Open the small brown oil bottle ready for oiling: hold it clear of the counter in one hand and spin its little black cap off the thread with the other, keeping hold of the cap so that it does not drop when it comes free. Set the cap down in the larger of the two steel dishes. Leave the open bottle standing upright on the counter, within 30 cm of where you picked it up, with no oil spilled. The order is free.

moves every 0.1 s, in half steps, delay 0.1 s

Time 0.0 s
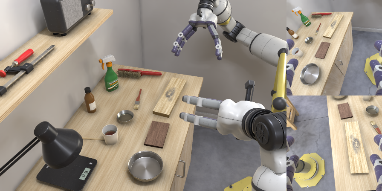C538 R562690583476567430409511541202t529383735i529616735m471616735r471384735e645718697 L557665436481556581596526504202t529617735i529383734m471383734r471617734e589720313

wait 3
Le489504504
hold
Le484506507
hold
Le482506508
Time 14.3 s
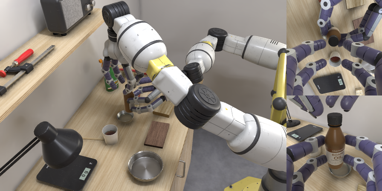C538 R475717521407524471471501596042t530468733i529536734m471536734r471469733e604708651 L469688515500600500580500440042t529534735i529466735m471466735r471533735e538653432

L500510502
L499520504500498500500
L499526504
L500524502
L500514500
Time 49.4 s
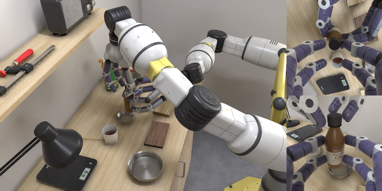C538 R475717521407524472471500596043t530467733i529535734m471534734r471468734e603710651 L468693515498600499577501436043t530534734i529466735m471467734r471534735e538653430

Ri501449475m501449475r501549477
Ri501449475m501449475r501549477
Ri501449476m501449475r501549477
hold
hold
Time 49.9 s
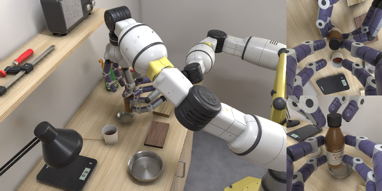C538 R475717521407524472471500596043t529467733i529535733m471534734r471469734e603710651 L468693515498600499577501436043t530534734i529466735m471467734r471534735e538653430

L502500500
L504500501
L502500500
hold
hold
hold
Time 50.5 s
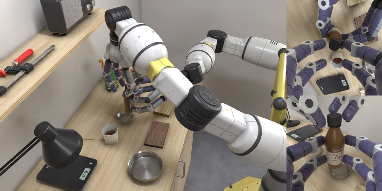C538 R475717521407524472471500596043t529467733i529535733m471534734r471469734e603710651 L469693515498600499577501436043t530534734i529466735m471467734r471534735e538653430

hold
hold
hold
L498500498
hold
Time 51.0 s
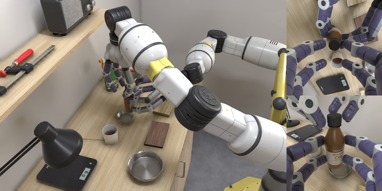C538 R475717521407524472471500596043t529467733i529535733m471534734r471469734e603710651 L469694515498600499577501436043t530534734i529466735m471467734r471534735e538653430

L500500500
hold
hold
hold
L502500500
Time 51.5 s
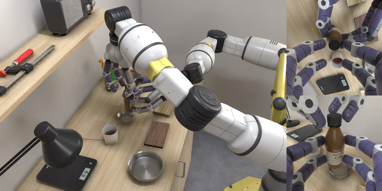C538 R475717521407524472471500596043t529467733i529535733m471534734r471469734e603710651 L468694515498600499577501436043t530534734i529466735m471467734r471534735e538653430

hold
hold
hold
L500500498
hold
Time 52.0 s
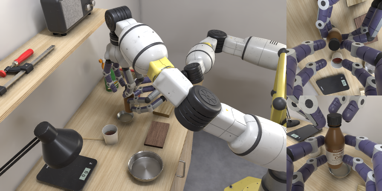C538 R475717521407524472471500596043t529467733i529535733m471534734r471469734e603710651 L469694515498600499577501436043t530534734i529466735m471467734r471534735e538653429

hold
hold
L498500500
hold
hold
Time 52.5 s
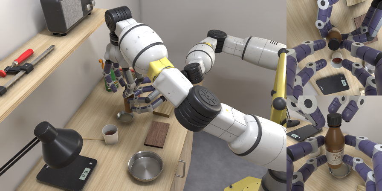C538 R475717521407524472471500596043t529467733i529535733m471534734r471469734e603710651 L469693515498600499577501436043t530534734i529466735m471467734r471534735e538653429

hold
Lt500495500i500506500m500504500r500495500
hold
Li500506500r500495500
Lt500495500i500506500m500504500r500495500
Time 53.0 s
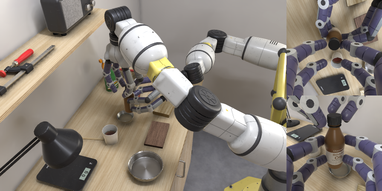C538 R475717521407524472471500596043t529467733i529535733m471534734r471469734e603710651 L468694515498600499577501436034t530530734i529471735m471470734r471530735e537653429

Li500506500m500504500r500495500
Lt500496500i500506499r500495500
Lt500501500i500500499m500504500r500495500
Lm500504500r500495500
Lr500495500
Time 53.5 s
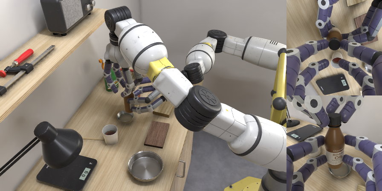C538 R475717521407524472471500596043t529467733i529535733m471534734r471469734e603710651 L468694515498600499577501436028t530527735i529474735m471475734r471523735e537653430

Lm500504501r500495500
Lm500504500r500495500
Lm500504500r500495500
Lm500505500r500495500
Lm500505500r500495500
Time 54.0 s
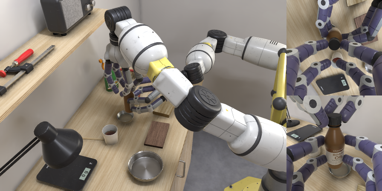C538 R475717521407524472471500596043t529467733i529535733m471534734r471469734e603710651 L468694515498600499577501436029t530527734i529473735m471480734r471516735e537653430

Lm500505500r500495500
Lm500505500r500495500
Lm500505500
Lm500505500
Lt500494498i500509497m500509496r500491496
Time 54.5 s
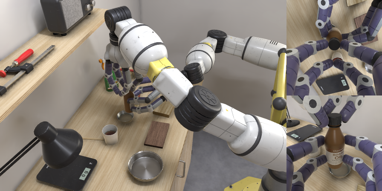C538 R475717521407524472471500596043t529467733i529535733m471534734r471469734e603710651 L468694515498600499577501436029t530527734i529473735m471487735r471510735e537653430

Ri501449476m501449475r501548478 Lt500481493i500528489m500527486r500471485
Lt500469486i500545478m500543474r500455472
Lt500466484i500549474m500548470r500451468
Lt500466484i500549474m500548470r500451468
hold
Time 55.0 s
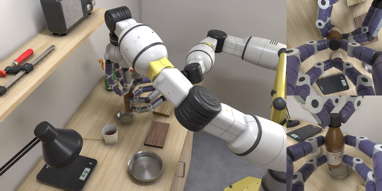C538 R475717521407524472471500596043t529467733i529535733m471534734r471468734e603710651 L468694515498600499577501436022t530524733i529476733m471489733r471508734e537653429

hold
L507498497500476500500
L512498492502450500500e508486483
L514498493502442500500
L514498493502444500500
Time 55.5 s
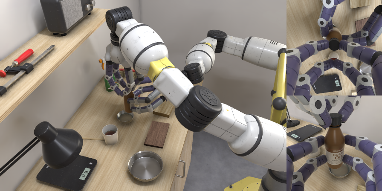C538 R475717521407524471471500596043t529467733i529535733m471534734r471469734e603711651 L470694514498600498590501455021t528523733i529476733m471489733r471508734e539651427

L507500497502462500500
R500500500
hold
hold
Rt500533487 L504498499500472500500
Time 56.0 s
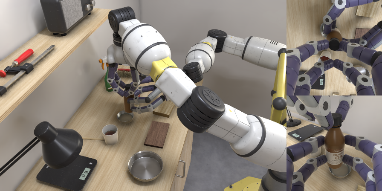C538 R475717521408524470469500595042t529467733i529535734m471533734r471469733e604710651 L472694514497600499597502474022t528523733i529476733m471489733r471508734e539651425

R502500500500504500500 L511498498502450500500
L513498499502446500500
L511498498502458500500e510486492
L506498499502476500500
L502498500
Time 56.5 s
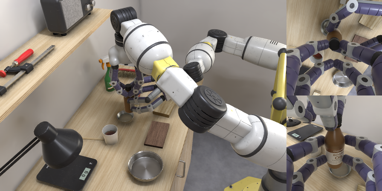C538 R475717521408525471470500595042t529467733i529535733m471533733r471469734e603710651 L474694513497600498600503509021t529523733i529476733m471489733r471508734e541648423

hold
R500500500 L498500500500500498500
L500498500i499548474
Li499548474
L500498502500496500500i499548474
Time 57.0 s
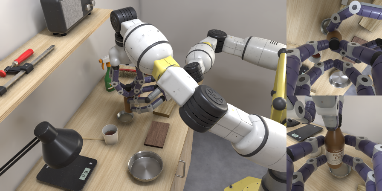C538 R475717521407525472471500596042t529467733i529535733m471533733r471469734e603710651 L474694513498600499599502510021t529523733i529476733m471489733r471508734e541648424

L504500501500480500500i499548474
L510500502502458502500i499548474
L517498506502434502500i499548474
L519498508502418500500i499548474e515478497
L517500514502410500500i499548474e518474502
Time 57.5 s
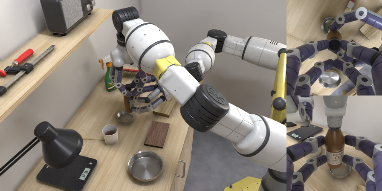C538 R475717521407525472471500596042t529467733i529535733m471533733r471469734e603710651 L476694514498600499592503539021t529523733i529476733m471489733r471508734e542647423

L517498516504404501500i499548474e519474506
L514498519504404501500i499548474e518478510
L509498523504406501500i499548474e517478516
R500500500 L505498524502404502500i499549474
L503498523502406502500i499549474
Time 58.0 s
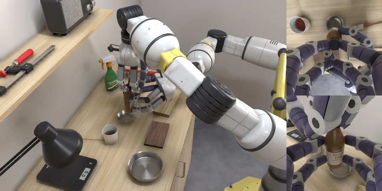C538 R475717521407525472471500596042t529467733i529535733m471533733r471469734e603710651 L480694519498600499521502598021t529523733i529476733m471489733r471508734e548639427

L497498524503408503500t500467484i499549474
L491500523503408503500i499549474e518482530
L489500522504404501500i499549474e519482537
L488496520502404502500i499549474e517484536
L483498515502408502500i498549474e513488534
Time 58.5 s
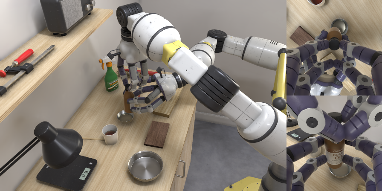C538 R475717521407525472471500596042t529467733i529535733m471533733r471468734e603710651 L479694525499600499436500577021t529523733i529476733m471489733r471508734e552635437

L481498512502408502500i498549474e513490534
L477500509502408502500i498549474e512494531
L476498505502408502500i498549474e512494531
L477498501502406502500i498549474
L476498497502408502500i498549474
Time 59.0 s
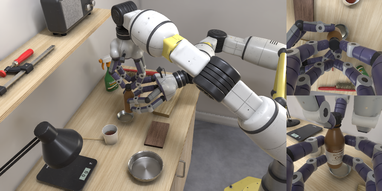C538 R475717521407525472471500596042t529467733i529535733m471533733r471468734e603710651 L473694528499600499400499500021t529523733i529476733m471489733r471508734e554634446

L477498493502406502500i498549474
L480498489502408502500i498549474
L483498486502406502500i498549474e513490515
L483498482502404502500i498549474e515488514
L488498479502406502500i498549474e513486507
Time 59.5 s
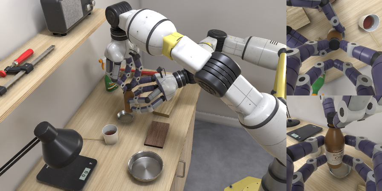C538 R475717521407525472471500596042t529467733i529535733m471533733r471468734e603710651 L468693525498600499438498422021t529523733i529476733m471489733r471508734e557632450

L491498477502410500500i498549474e509490496
L494498480502424500500i498549474e498498483
L497498485502446500500i498549474e489506475
L500496492500470500500i498548474e488508481
L500492498i498549474e492510492
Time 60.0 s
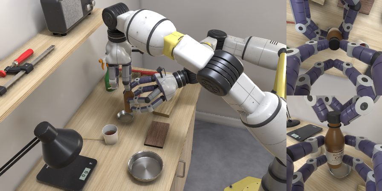C538 R475717521407525472471500596042t529467733i529535733m471533733r471468734e603710651 L466693520498600499502499400021t529523733i529476733m471489733r471508734e556632447

Li498549474e495506497
Li498549474
L500500500i498549474
Li498549474
Li498549474
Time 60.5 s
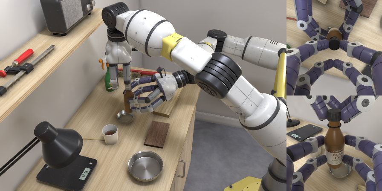C538 R475717521407525472471500596042t529467733i529535733m471533733r471468734e603710651 L466692520498600499504499400021t529523733i529476733m471489733r471508734e555633446

Li498549474
L500494500i498549474
L500480498i498549474e492508498
L503466486i498549474e487512485
L508464463i498549474e487506456
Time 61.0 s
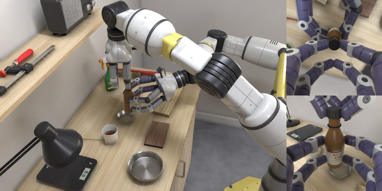C538 R475717521407525472471500596042t529467733i529535733m471533733r471468734e603710651 L466689520498600499503499400021t529523733i529476733m471489733r471508734e554634445

L516474438500500502500i498549474e490498416
L519496420501502506500i498549474e502488380
R496500501 L523516411502504509500i498549474e518480363
R482498506 L527528406504504511500i498549474
R466498515 L529528404504504511500i498549474
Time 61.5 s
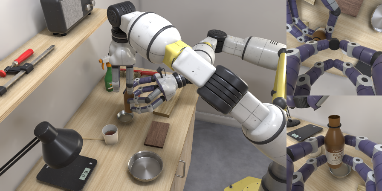C538 R475717521407524472471500596042t529467733i529535733m471533733r471468734e603710651 L470687502491600499502499400021t529523733i529476733m471489733r471508734e557630414

R448498522 L529528402503504513500i498549474
R432496528500500498500 L527530404503504515500i498549474
R419494536 L529530402502506517500i498549474
R412492538500500498500e494480482 L530530400501506516500i498549474e525510422
R410494538502500498500e491478477 L529530402501504516500i498549474e551528376
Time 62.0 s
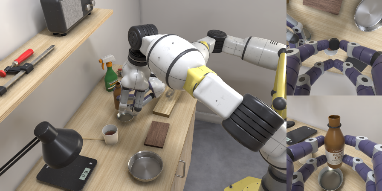C538 R458716528408526472471500596042t529467733i529535733m471533733r471468734e602708648 L477695476474597502497501400021t529523733i529476733m471489733r471508734e569631378

R409492542e488482471 L531532406502506519500i498549474e549542369
R408496539502502498500 L532532399502506519500i498549474e548552371
R415508535 L529538406501504515500i498549474e543562387
R416526539 L525550415499504512500i498549474
R423544532500502500500 L520566425499502512500i498549474
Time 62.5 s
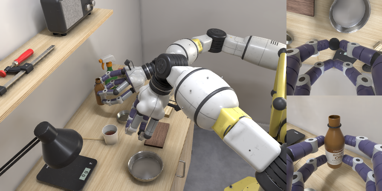C538 R433717538408529472470499596042t529467733i529535733m471533733r471468734e598705638 L484705451456590504492501400021t529523733i529476733m471489733r471508734e582647344

R444554525 L515580450498502510500i498549474e489604428
R463558519 L510584473497502505500i498549474e464612449
R477552511 L503572488498500502500i498549474e465586474
R487538505 L499550496i498549474e473552490
R496514501 L500522498i498549474
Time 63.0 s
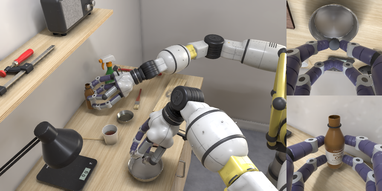C538 R421731543408529472471500596042t529467733i529535733m471533733r471468734e595713634 L487724441449586505490500401021t529523733i529476733m471489733r471508734e577672331

Li498549474
Li497549474
Li497549474
R500500500 Li497549474
Li497549474
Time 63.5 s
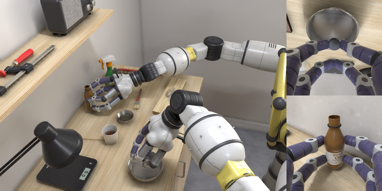C538 R421732543408529473471499596042t529467733i529535733m471533733r471468734e595713633 L487726441450586505490500400021t529523733i529476733m471489733r471508734e577672331

Li497549474
Li497549474
Li497549474
Li497549474
Li497549474
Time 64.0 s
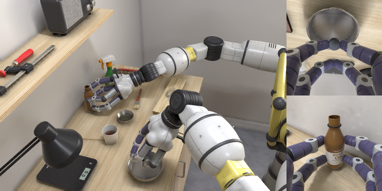C538 R421732543408529473471499596042t529467733i529535733m471533733r471468734e595713633 L487726441450586505490500400021t529523733i529476733m471489733r471508734e577672331

Li497549474
R500504500 L500512502i497549474e494512499
R500512500 L501530504i497549474e484530499
R498518500 L499544504i497549474e480542496
R498518500 L500544502500498500500i497549474e481542494
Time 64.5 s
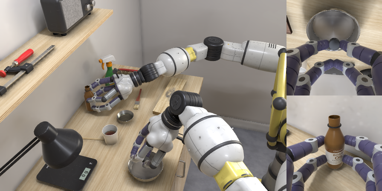C538 R421734543408529473471499596042t529467733i529535733m471533733r471468734e595715633 L487730442450587505490500400021t529523733i529476733m471489733r471508734e574677331

R500510500 L502534500i497549474e485536495
R502504500 L502524500i497549474e491526496
L500516500i497549474e497516495
Li497549474
Li497549474
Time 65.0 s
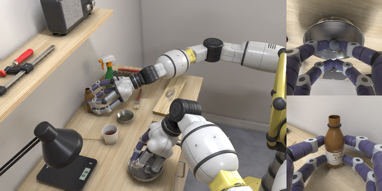C538 R421736543408528473471499596042t529467733i529535733m471533733r471468734e595716633 L487737442450586504491500400021t529523733i529476733m471489733r471508734e572683330

Li497549474
Rt501530489i500453479m500453478r500543482 Lt501470486i497544478m500544474r500455473
Rt500514496i500477493m500478493r500521494 Lt500486495i499521492m500521490r500478490
Rt500499500i500500501m500501500r500500501 Lt500501500i500500501m500500501r500501500
Rt500498500i500502500m500503500r500498500 Lt499503500i500498500m500498500r500502500
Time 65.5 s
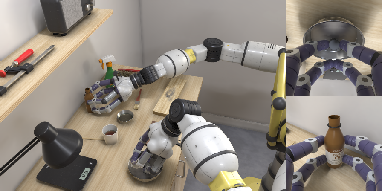C538 R421736543408529473471499596043t529466734i529535733m471533734r471468734e595716633 L487737442450586504491500400022t530524734i529476734m471489734r471508734e572683330

Rt500496499i500504500m500504500r500496499 Lt500504500i500496500m500496500r500504500
Rt500487500i500513500m500513500r500485499 Lt500513500i500487499m500480499r500519499
Rt500477500i500523500m500521500r500475499 Lt500517500i500483500m500478500r500524500
Rt500484500i500516500m500517500r500481500 Lt500510500i500490500
Rt500492500i500508500m500509500r500491500 Lt500499501i500500501r500512501
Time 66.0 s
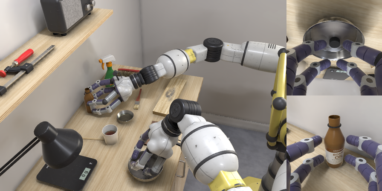C538 R421735543408528473471499596079t529447734i529553734m471550734r471449734e595716633 L487737442450586504491500400053t529540734i529461734m471470734r471528734e572683330

Rr500499501
Lr500502500
Lm500499500
Ri500499500
R511494505 L500486500e496504501
